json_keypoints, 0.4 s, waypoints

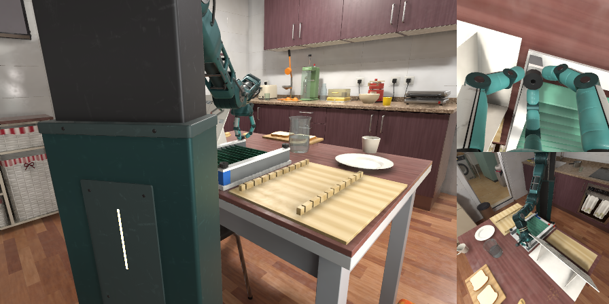R 673 2 89, 6 2 -100, -73 -68 -6, 28, tips 0 -22 152, 20 11 152, -19 11 154. Base. Camera -450 -238 322, 93 25 -26, 26 -97 -2
{"arm": {"points": [665.7, -0.8, 209.2, 690.4, 18.6, 90.9, 655.6, -14.2, 88.0], "thumb": [0.0, -21.8, 152.4], "index": [19.9, 11.5, 152.3], "middle": [-19.1, 11.0, 153.5]}, "base": [0.0, 0.0, 0.000]}

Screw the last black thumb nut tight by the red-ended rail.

{"arm": {"points": [665.5, -1.1, 209.3, 682.2, 13.5, 90.5, 663.2, -8.9, 88.7], "thumb": [0.0, -15.8, 150.9], "index": [12.4, 7.2, 150.0], "middle": [-9.8, 5.9, 149.5]}}
